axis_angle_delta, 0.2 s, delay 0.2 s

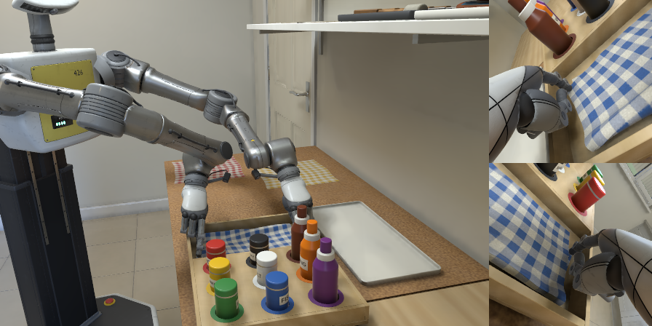R 572 -48 16, -14 -17 -98, 53 -84 7, 0, tips 27 85 102, 31 119 131, 5 44 70, -11 41 63. L 811 115 15, 16 3 -99, -64 76 -8, 0, tips 27 -85 101, 31 -119 131, 6 -44 69, -10 -41 64. Base. Camera 1177 -867 568, -45 84 -32, 89 46 -4

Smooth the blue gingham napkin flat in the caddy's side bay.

right position: 1.0 -0.9 -0.1; rotation: 0.73 0.68 -0.05 0.4; thumb: 0.0 0.0 0.0; index: 0.1 -0.1 0.1; middle: 0.0 0.0 -0.1; ring: 0.0 0.0 0.0
left position: 0.0 0.1 -0.2; rotation: 0.81 0.59 0.04 0.5; thumb: 0.0 0.0 0.0; index: 0.0 0.4 0.1; middle: 0.0 0.0 0.0; ring: 0.0 0.0 0.0
base: 0.0 0.0 0.0
